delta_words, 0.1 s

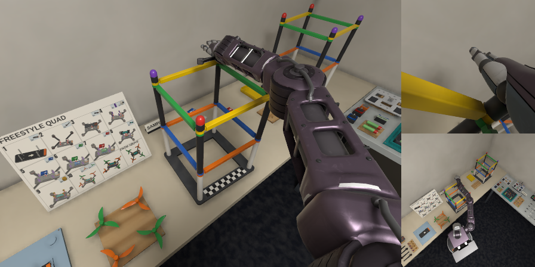R 45 366 711, -5 91 42, -12 -42 90, 24, tips 47 87 62, 22 120 81, 4 129 86, -15 121 82, -33 103 72. Base. Head -23 47. Camera 1482, 0 73 68, 100 0 0

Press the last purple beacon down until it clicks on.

R right 1 down 11 away 3 tipaway 0t500500501i500500501m500499501r500499501 B500500500 E500501
